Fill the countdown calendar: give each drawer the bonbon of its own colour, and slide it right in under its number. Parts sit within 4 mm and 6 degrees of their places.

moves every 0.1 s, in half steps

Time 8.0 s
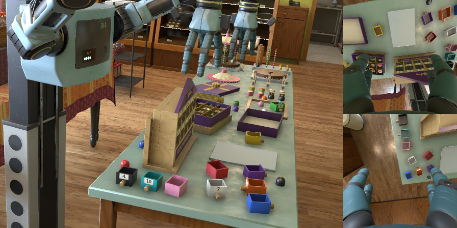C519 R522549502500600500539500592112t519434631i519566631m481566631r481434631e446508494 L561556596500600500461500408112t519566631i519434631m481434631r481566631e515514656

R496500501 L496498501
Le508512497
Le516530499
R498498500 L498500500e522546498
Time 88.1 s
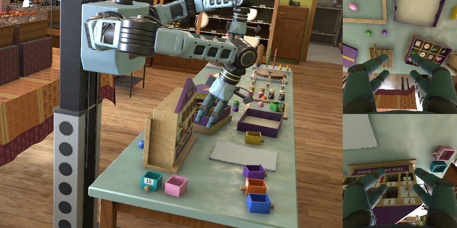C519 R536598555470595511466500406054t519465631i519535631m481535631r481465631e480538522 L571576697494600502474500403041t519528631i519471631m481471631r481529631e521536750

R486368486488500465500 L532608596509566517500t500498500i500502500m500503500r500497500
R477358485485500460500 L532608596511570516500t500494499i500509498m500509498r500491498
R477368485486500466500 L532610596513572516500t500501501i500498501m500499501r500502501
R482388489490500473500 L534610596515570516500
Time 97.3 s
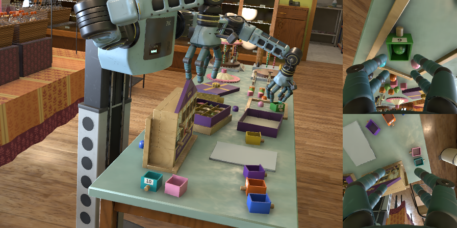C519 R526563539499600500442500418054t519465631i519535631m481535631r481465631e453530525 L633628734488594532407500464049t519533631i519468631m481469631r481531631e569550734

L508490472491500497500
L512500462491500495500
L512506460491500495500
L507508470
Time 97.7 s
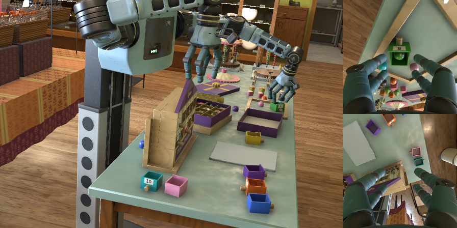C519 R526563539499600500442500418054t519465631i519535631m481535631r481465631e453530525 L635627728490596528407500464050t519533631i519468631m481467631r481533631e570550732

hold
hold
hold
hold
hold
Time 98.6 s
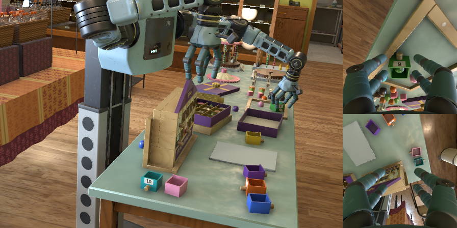C519 R526563539499600500442500418054t519465631i519535631m481535631r481465631e453530525 L637633722490596526407500464050t519533631i519468631m481467631r481533631e573552727

L504528485500502500500t500490500
L499514494t500495500i500505500r500495500
Lt500495500i500505500m500499500r500499500
Li500506499m500505499r500495499
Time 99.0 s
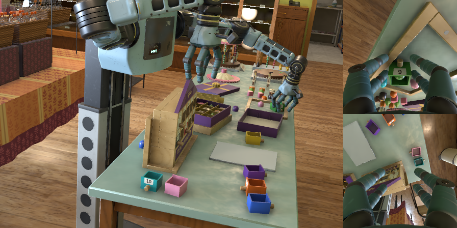C519 R525563539500600500442500418054t519465631i519535631m481535631r481465631e453530525 L638635721490596527406500465038t519525631i519471631m481470631r481530631e574554724

Lt500491497i500516496m500516496r500484496
Lt500497499i500509498m500510499r500491499
Lt500498499i500508498r500491498
Li500508498m500509498r500489498
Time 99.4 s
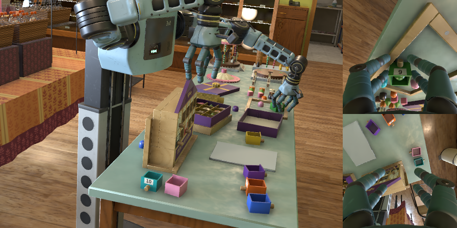C519 R526563539499600500442500418054t519465631i519535631m481535631r481465631e453530525 L638635721490596526406500465030t519521630i519475630m481472631r481530631e574554724

L496490501505500503500t500499500i500509498m500511498r500488498
L496478499509498505500t500498499i500510497m500513497r500486497
L493452495t500497499i500512497m500514497r500485497
L488428486504496501500t500497499i500509498m500515496r500484496
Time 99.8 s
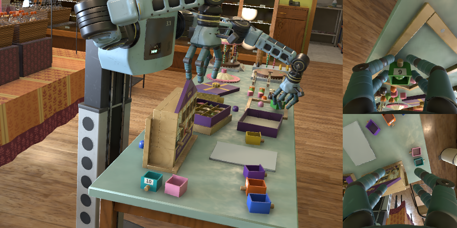C519 R526563539499600500442500418054t519465631i519535631m481535631r481465631e453530525 L638631720488595530407500464019t519519629i519484628m481472631r481529631e574553724

L469418460502492500500t500497500i500506499m500517496r500483496
L448422429502488500500t500497499i500505498m500518495r500481495
L427442398500482500500t500497499i500504498m500519494r500480494
Re502500500 L414462380500478502500t500507503i500489504m500506500r500493500e498480502
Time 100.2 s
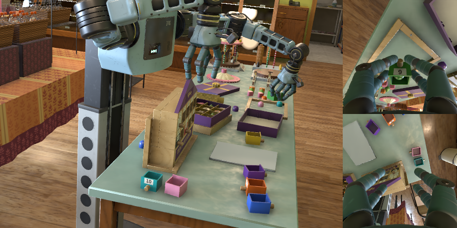C519 R525563539499600500442500418054t519465631i519535631m481535631r481465631e453530525 L629619708487595529410501457010t519515628i519489626m481472631r481529631e572548729

L408480369500474502500m500507500r500492500e508488487
L405490365500474502500m500508500r500491500e514490473
L403496364498472502500m500510499r500489499
L403498364498470502500m500511499r500488499
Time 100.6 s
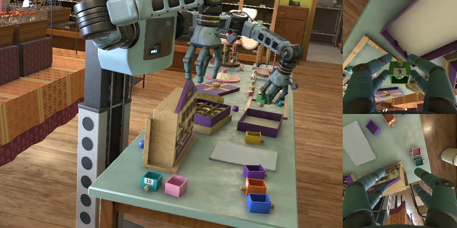C519 R526563539499600500442500418054t519465631i519535631m481535631r481465631e453530525 L613617684482595527418501443029t519523631i519478631m481471632r481529632e573546726

L403500364498468502500m500512498r500487498
L403500364498468502500m500514498
L403500364498468502500m500515497r500486497e525502431
L403500364498466502500m500516497r500485496e524500423
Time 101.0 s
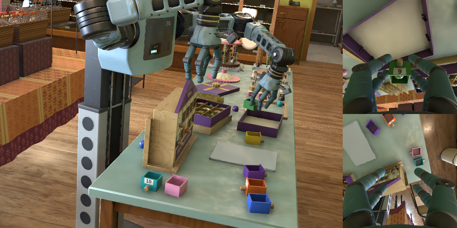C519 R526563539499600500442500418054t519465631i519535631m481535631r481465631e453530525 L596617660477594524430501429030t519523631i519477631m481471633r481528633e577546717

L403500366498466500500m500517496r500484496e521502420
L403500366498466500500m500518496r500483495e518506412
L403500366498468500500m500519495r500482495e513506407
L401500364498468502500m500520495r500481495e508508399
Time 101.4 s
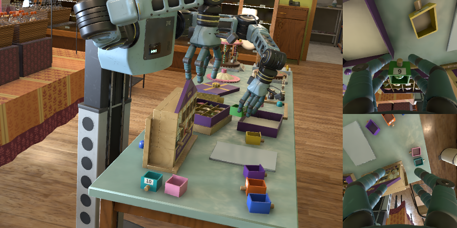C519 R525563539499600500442500418054t519465631i519535631m481535631r481465631e453530525 L580617637474595519445501416030t519523631i519477631m481471633r481528632e581546702

L403500364498468502500m500521494r500481494e503510392
L403500364498470502500m500522494r500480494e494510388
L403500364498472500500m500523493r500479493
L401500366496474501500r500478493
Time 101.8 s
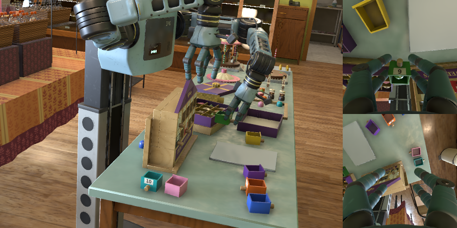C519 R525563539499600500442500418054t519465631i519535631m481535631r481465631e453530525 L563617613470594514461502408030t519523631i519477631m481471632r481528632e580548682

L406498371496476501500m500524492r500477492
L412500383496480501500m500525492
L425502411498484500500m500526491r500476492
L435504440498488500500m500527490r500475491
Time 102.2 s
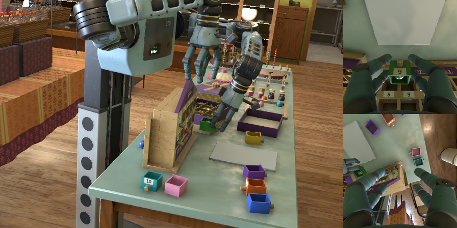C519 R525563538500600500442500418054t519465631i519535631m481535631r481465631e453530525 L549617594469595511471501404030t519523631i519477631m481472632r481528632e574550664

L449504472r500474491
L459502495498494500500m500528489r500473490
L474500504m500528489r500472490
Lm500529489r500471489
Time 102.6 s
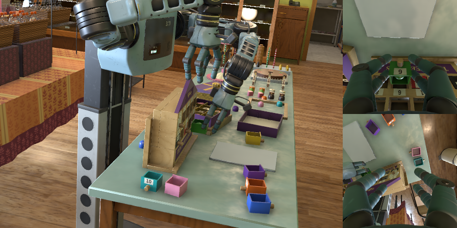C519 R525563539499600500442500418054t519465631i519535631m481535631r481465631e454530525 L543618591469595509474501403030t519523631i519477631m481473632r481529632e572550661

Lr500470489
Lm500530488r500469488
Lm500531488r500468488
Lm500531487r500467487
Lm500532487
L499498506m500533487r500466486
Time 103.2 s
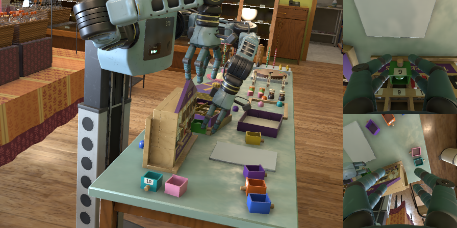C519 R525563538500600500442500418054t519465631i519535631m481535631r481465631e453530525 L542618591469595509475501403030t519523631i519477631m481473632r481528632e572550661

Lm500533486r500465486
L501500506m500534486r500464485
Lm500535485r500463485
Lr500463484
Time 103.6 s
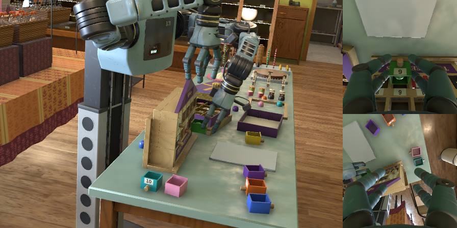C519 R525563538500600500442500418054t519465631i519535631m481535631r481465631e453530525 L543618592469595509474501403030t519523631i519477631m481473632r481528632e572550661

Lm500536485r500462484
Lm500536484r500461483
L500500502504500510500m500537483r500460482
L506504499512500526500
L508504499514502534500m500538483r500459482
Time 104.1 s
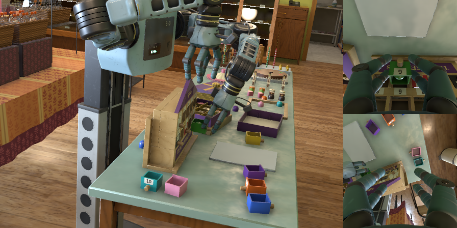C519 R525563539500600500442500418054t519465631i519535631m481535631r481465631e453530525 L543618592463592511474502403030t519523631i519477631m481473632r481528632e572552660

L506504499510502525500m500539482r500459481
Lr500458481
hold
Lm500540481
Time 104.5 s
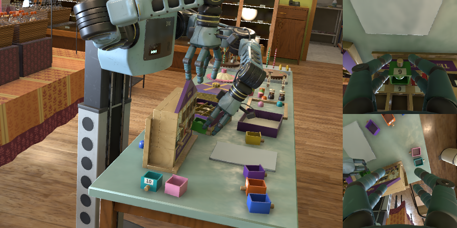C519 R525563538499600500442500418054t519465631i519535631m481535631r481465631e453530525 L544619591454587516473503404030t519523631i519477631m481473632r481528632e570556658

Lm500541481
L501498504
hold
L497496505494498491500
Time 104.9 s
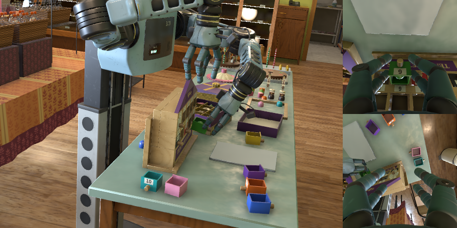C519 R525563538500600500442500418054t519465631i519535631m481535631r481465631e453530525 L544619591454587516473503404030t519523631i519477631m481473632r481528632e570556658

L491492506488498474500
L489492506483500470500
L493492505489500480500
hold
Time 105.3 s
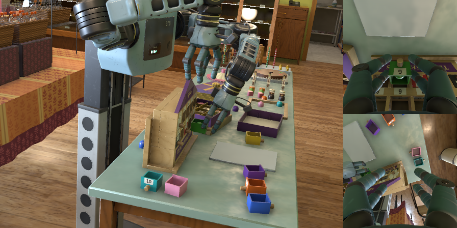C519 R525563539500600500442500418054t519465631i519535631m481535631r481465631e453530525 L543618592467594509474500403030t519523631i519477631m481473632r481528632e572551661

hold
L500500502500500500500
hold
hold
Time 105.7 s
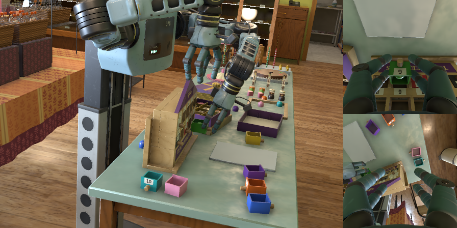C519 R525563538499600500442500418054t519465631i519535631m481535631r481465631e453530525 L543618592467594509474500403030t519523631i519477631m481473632r481528632e572551661

hold
L495498505502500500500
L488496504504498501500
L481496507
L473498508
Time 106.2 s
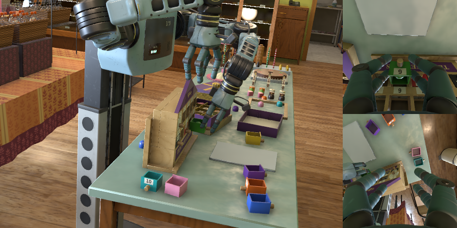C519 R525563538500600500442500418054t519465631i519535631m481535631r481465631e453530525 L541617592467594510475501403030t519523631i519477631m481473632r481528632e572551661

L463498512
L460498515
L462498514
L467500511t500506500i500493500m500536484r500463484
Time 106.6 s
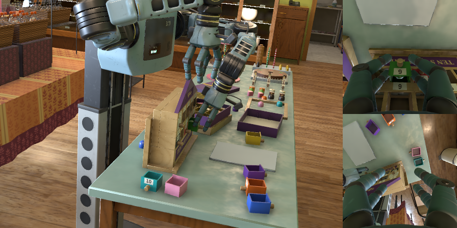C519 R525563539500600500442500418054t519465631i519535631m481535631r481465631e453530525 L535617594467594510475502403030t519523631i519477631m481473632r481528632e572550661

L477500508t500518500i500482500m500525490r500474490
Lt500526499i500474499m500515495r500484495
L495500505i500479500m500511497r500488497
Lm500507498r500492498
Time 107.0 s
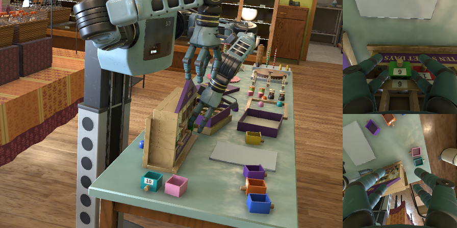C519 R525563538500600500442500418054t519465631i519535631m481535631r481465631e453530525 L532618594467594510475502403074t519546631i519456631m481471631r481528631e572550661

Lt500504500i500494500m500503499r500496499e500494500
L498500502498500498500m500500499r500500499
L498500502m500496500r500504500
L500498502495500497500m500492500r500507500
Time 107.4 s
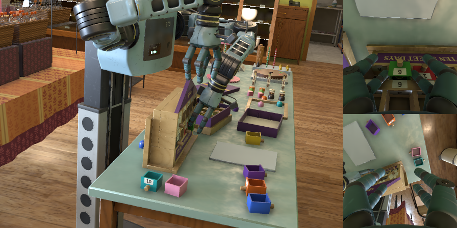C519 R525563538500600500442500418054t519465631i519535631m481535631r481465631e454531525 L532618594467594509475501403083t519550631i519451631m481469631r481531631e572549661

L503498504498500498500m500489501r500510500
L504498501t500494500i500505500m500495500r500505500
L512500500t500497500i500504500m500501499r500500499
L522500498t500490500i500515500m500519497r500482497
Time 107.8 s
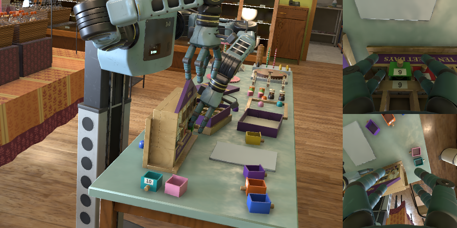C519 R525563539500600500442500418054t519465631i519535631m481535631r481465631e454531525 L533618594468594508475500403077t519547631i519453631m481463631r481537631e572549661

L530500499500504500500t500491500i500508500m500502500r500498500
L533498503500508500500t500494500i500508500m500507500r500493500
L528498522500516500500t500485498i500521497m500518495r500481495
L521498541500520500500t500478496i500532492m500527491r500472491
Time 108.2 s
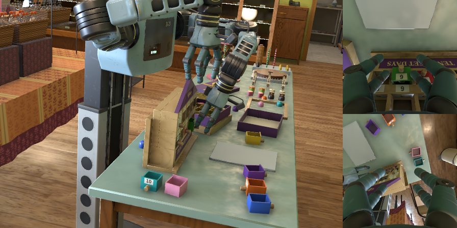C519 R525563538500600500442500418054t519465631i519535631m481535631r481465631e454531525 L538618595468594510471500404056t519537631i519465631m481474630r481527630e573550662

L503500542500518500500t500498500i500499500m500491501r500509501
L487502531i500489501
L473502519
L469500511
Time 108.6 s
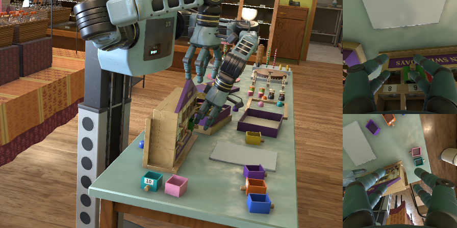C519 R525563539500600500442500418054t519465631i519535631m481535631r481465631e454531525 L537618600469594512463500407050t519534631i519468631m481469631r481531631e575549665

L473500508
L481500507
hold
L498498502
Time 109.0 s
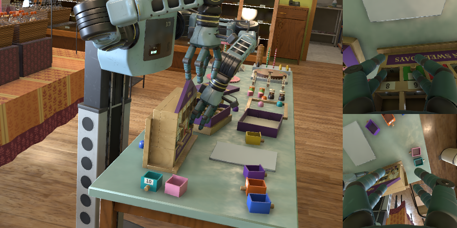C519 R525563538499600500442500418054t519465631i519535631m481535631r481465631e454531525 L534618601469594513464500407054t519535631i519465631m481465631r481534631e575549665

L515496490498496500500
L529494479498492500500
L529496481
hold
